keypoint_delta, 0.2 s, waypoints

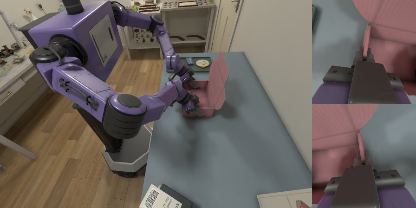R 169 587 463, 64 76 -8, -12 0 -99, 13. L 184 585 678, 65 76 -7, -12 0 -99, 13. Base. Camera 623, -7 73 68, 99 10 0

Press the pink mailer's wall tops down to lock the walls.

R501519500500500495501500504 L501521500501500504500500495 B500500500
